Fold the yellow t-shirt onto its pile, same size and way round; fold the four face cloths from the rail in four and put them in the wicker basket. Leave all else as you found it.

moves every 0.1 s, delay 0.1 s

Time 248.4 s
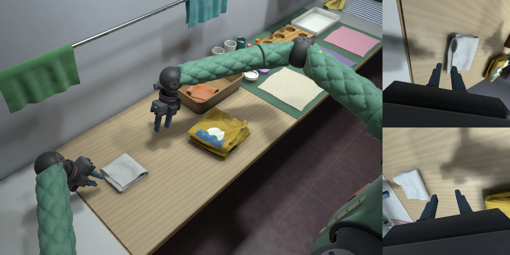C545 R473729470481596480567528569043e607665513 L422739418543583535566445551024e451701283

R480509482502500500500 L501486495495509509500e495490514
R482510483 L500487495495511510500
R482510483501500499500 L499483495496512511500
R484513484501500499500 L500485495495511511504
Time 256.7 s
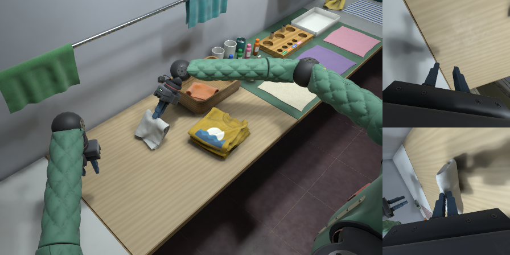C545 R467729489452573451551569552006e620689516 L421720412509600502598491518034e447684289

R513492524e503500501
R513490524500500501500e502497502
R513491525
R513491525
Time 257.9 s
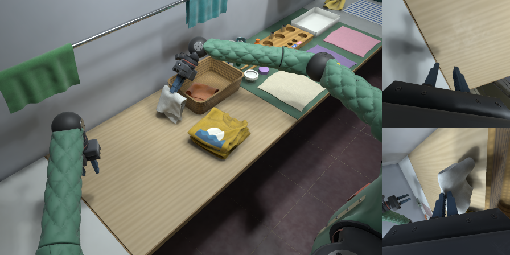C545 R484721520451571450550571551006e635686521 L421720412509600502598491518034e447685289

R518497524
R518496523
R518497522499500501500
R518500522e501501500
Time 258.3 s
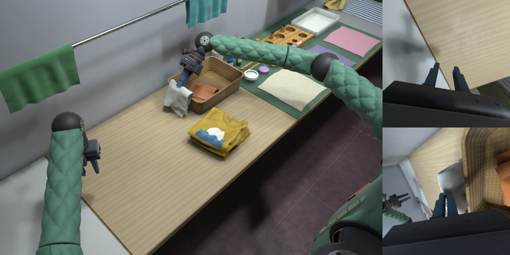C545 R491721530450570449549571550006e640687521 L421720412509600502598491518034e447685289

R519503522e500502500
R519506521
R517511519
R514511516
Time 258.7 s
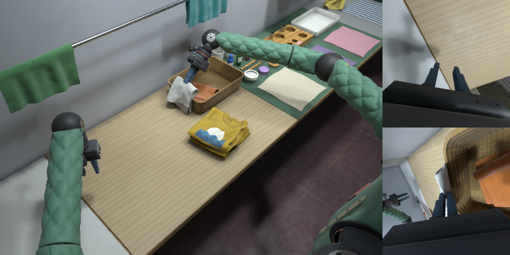C545 R498723538450569448549572550006e645688522 L421720412509600502598491518034e447685289

R513511514
R510508509
R506504506
R503501502
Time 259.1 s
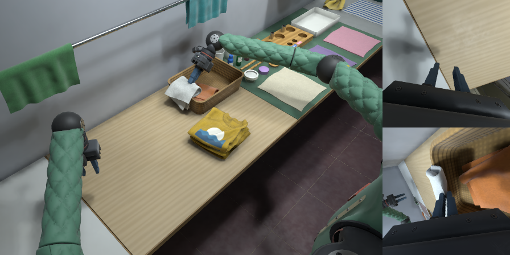C545 R502728544450569448549572549006e647690522 L421720412509600501598491518034e447685289

hold
hold
hold
hold
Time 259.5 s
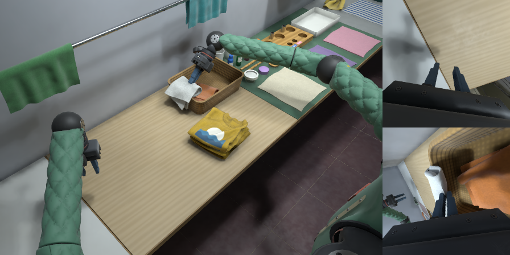C545 R502728544450569448549572550006e647690522 L421720412509600502598491518034e447685289

hold
hold
hold
hold
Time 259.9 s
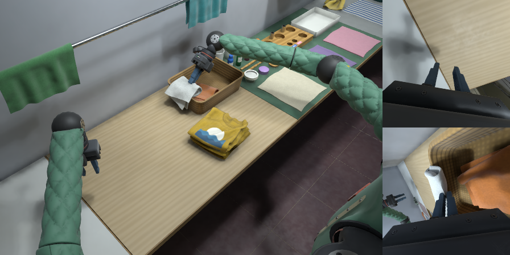C545 R502728544450569448549572550006e647690522 L421720412509600501598491518034e447685289

hold
hold
hold
hold
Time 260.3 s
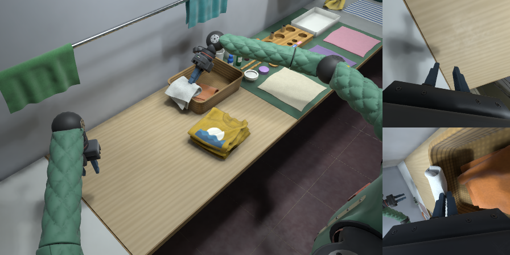C545 R502728544450569448549572550006e647690522 L421720412509600502598491518034e447685289

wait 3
R502499500
R503499502
R505501504
R507502506
R509504507501500499500
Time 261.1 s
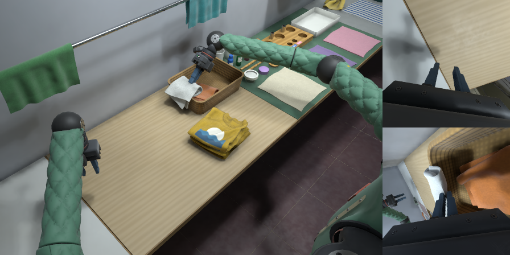C545 R503729545450569448548572550006e648691522 L421720412509600502598491518034e447685289

R509505508
R509505508e492501499
R509505508
R509505508
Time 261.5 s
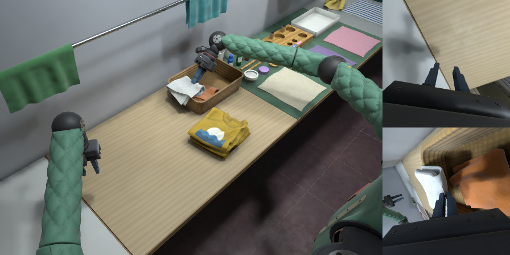C545 R506731548451570449549571550006e649691522 L421720412509600502598491518034e447685289

R510506508501500499500
R510506509
R510505508501500499500
R510507508502500499490
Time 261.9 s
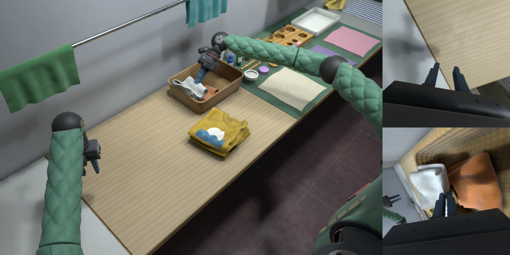C545 R509734552451571449550570551006e651691522 L421720412509600501598491518034e447685289

R509506508502500498500
R509507507502500498500
R509506507502500498500
R510507507502500498500
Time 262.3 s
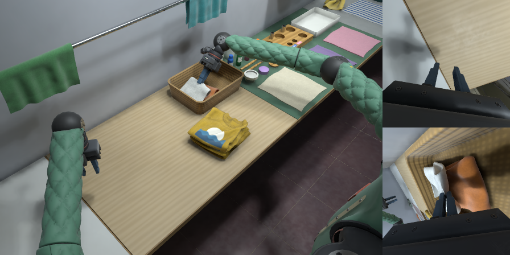C545 R513737556453573451551568553005e652691522 L421720412509600501598491518034e447685289

R510506508502500498500
R510507508503500497500
R510506508504501496500e491496500
R510505507504501496500
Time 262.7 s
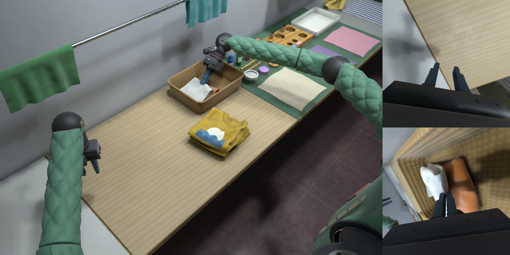C545 R517741559455576453553565555005e653692522 L421720412509600501598491518034e447685289

R509503507504500497500
R506501505503500498500
R504500503502500498500
hold
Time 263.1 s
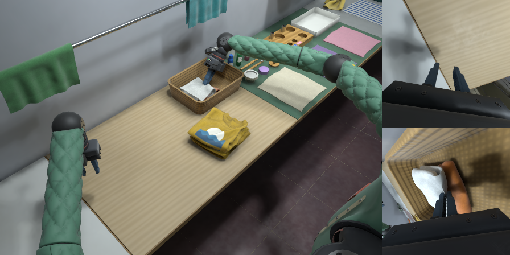C545 R520743562458580458556560557005e654689523 L421720412509600501598491518034e447685289

hold
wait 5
R503500501502500499500
R505501502503500498500
R505500503504500497500
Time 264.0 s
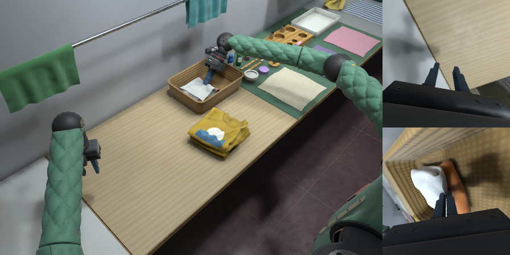C545 R520744562460582459557558558005e654689523 L421720412509600501598491518034e447685289

R504499502503500497510
R503499501502500498505
R503500501501500499511
R503500502
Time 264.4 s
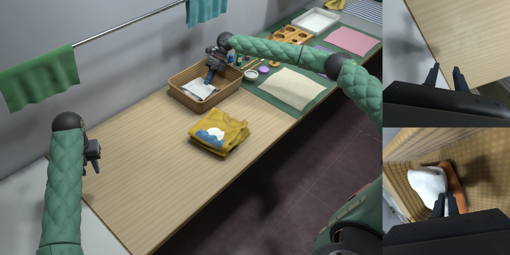C545 R522744564462584462559554560015e655688523 L421720412509600501598491518034e447685289

R503500502500500500511
R503500501
R502500501
R502499500
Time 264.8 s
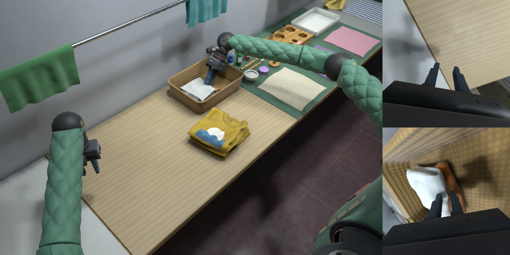C545 R523745565463585462559553561021e655688523 L421720412509600501598491518034e447685289

hold
R501496499501500499500
R501492499501500499503
R501487498501500499500
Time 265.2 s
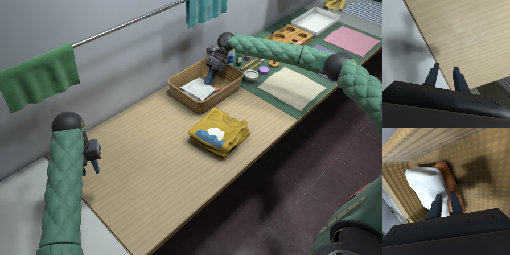C545 R523745565463585462559553561021e655688523 L421720412509600501598491518034e447685289

R502484498501500499500
R502483498502500498500
R502483498502500498504
R502483498502500498500e490491500
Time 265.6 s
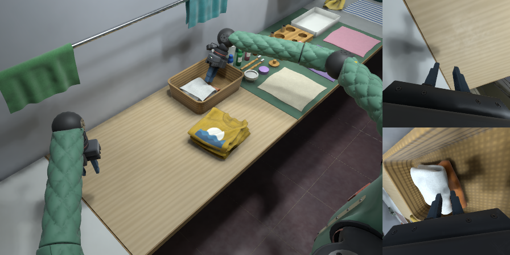C545 R523740564465586464560550562024e656685524 L421720412509600501598491518034e447685289

R502483498
R501483498502500499500
R502484498502500498500 L501499499
R502486498
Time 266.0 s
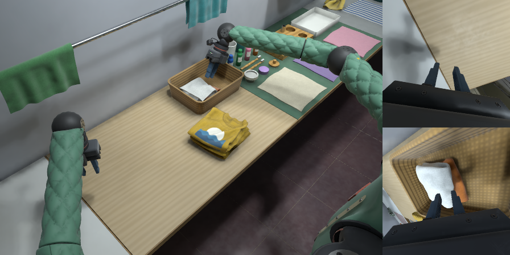C545 R524733564467588466561548563025e656681524 L421720412509600501598491518034e447685289

R501489498501500499500
R501494499
hold
hold
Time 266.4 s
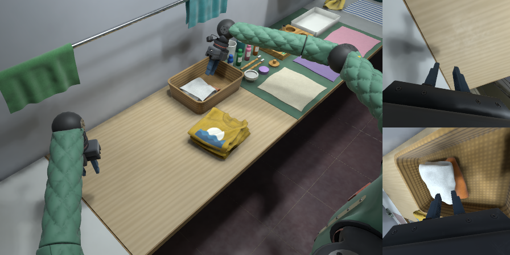C545 R524729563468589468562545564025e656679525 L421720412509600501598491518034e447685289

hold
R502497498501499500500 L503497501500501502500
R504494498503497499503 L506496504501502504500
R507490498506495498500 L512494509501504507500
R509487497508493497504 L516493513501507509500
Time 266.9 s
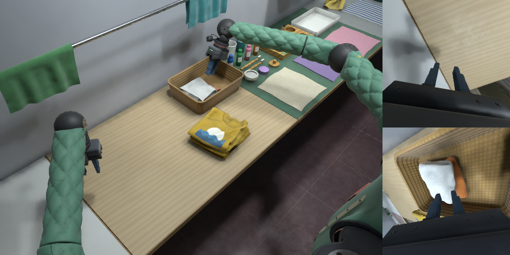C545 R524729563469590469561544566025e657678525 L422720413506600502598494517034e447684289

R511484497510492496500 L521491517502509511500
R512482497512491496505 L523490519502510513500e498495517
R512482497513490495500 L523489521502510514500
R512482497513489495506e495484501 L523489522502510515500
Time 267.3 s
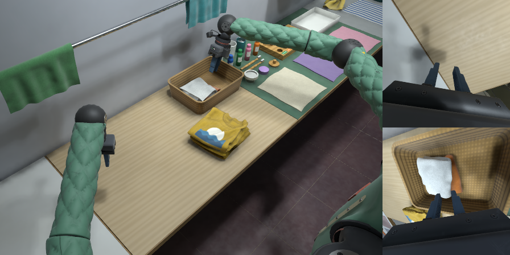C545 R528723562477595479555531577025e660673525 L429717419491600504599508505034e447683293

R512483498512490495500 L523489522502510514500
R512483499512490495500 L523490521502510514500
R511483498513490495500 L523489523502510514500
R510483498512490496503 L522489522502510514500
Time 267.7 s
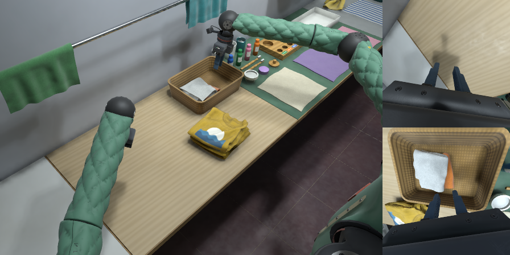C545 R533717562485599494544512589031e663666526 L438713429472596509595529492034e446681299

R510483499512490496500 L522489523502511514500
R510485500512490495500 L521489524502511514500
R509486500512490495500 L520490524502510514500e501496527
R508485501513490495500 L520489525502510514503e501494527
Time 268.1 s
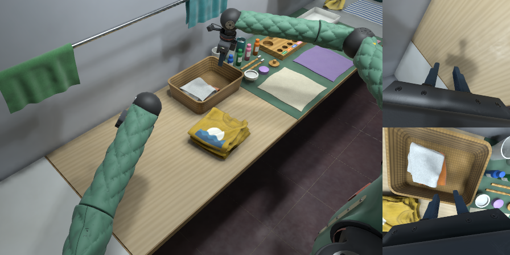C545 R537711562491599510531493595034e666662526 L447709439455588517585548479034e446680307

R509486501513490496500 L520489526502510514500
R508487501513490497503 L519489526503509513500
R507486502514490498500 L519488528505507513500
R506486502515491500500e507493499 L519488528507505511500
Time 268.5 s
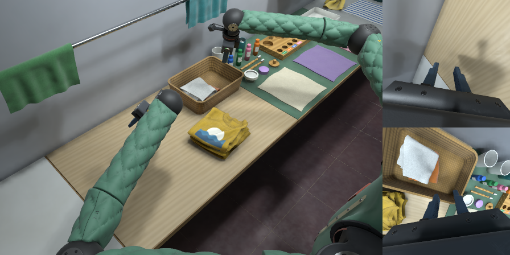C545 R541706563494596527516475595034e669658525 L455705450442577527570564469037e446677317

R506487503515492502500 L520489528508505510500e505501529
R506487503515491502500 L520489528508505511500e505499528
R506486503515491502500 L520488529508505511500
R506488503515492502500 L520489529507505510500
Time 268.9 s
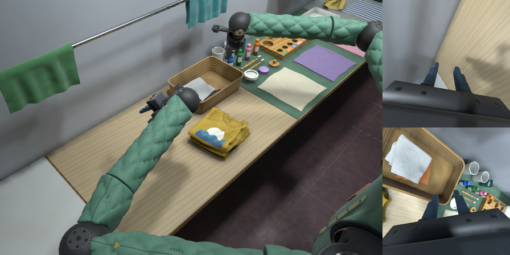C545 R543701565488588545505455589037e676654525 L463701463433563538557577472037e448676328

R506487504515492502500 L519488529507504511500
R506487504515491502500 L519488529508504511500
R506487504516491502500 L520488529508505511500
R506487504516491502500 L520488529508505511500e509500529
